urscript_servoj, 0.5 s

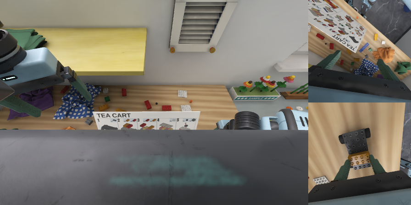R joints 87 77 -113 135 -123 65 -25, 254 -328 63, 0 1 -100, -100 -1 0, 57. L joints 129 61 -79 139 -57 101 -74, 258 234 402, 0 -1 -100, -40 92 -1, 110. Torso joints 491. Base. Head 0 57. Camera 118 1 621, 55 0 -84, 0 -100 0
servoj([1.5114, 1.3454, -1.9752, 2.3506, -2.1436, 1.1370, -0.4316]) # right
rq_move(124) # right
servoj([2.2433, 1.0569, -1.3865, 2.4274, -1.0010, 1.7546, -1.2856]) # left
rq_move(0) # left
set_torso([0.491])
set_base([0.000, 0.000, 0.0000])
set_head([0.0009, 0.9942])

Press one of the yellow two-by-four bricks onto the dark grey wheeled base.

servoj([1.5063, 1.3493, -1.9762, 2.3504, -2.1497, 1.1328, -0.4331]) # right
rq_move(160) # right
servoj([2.2458, 1.0550, -1.3850, 2.4264, -0.9992, 1.7556, -1.2840]) # left
set_base([0.000, 0.000, -0.0002])
set_head([0.0021, 0.9922])
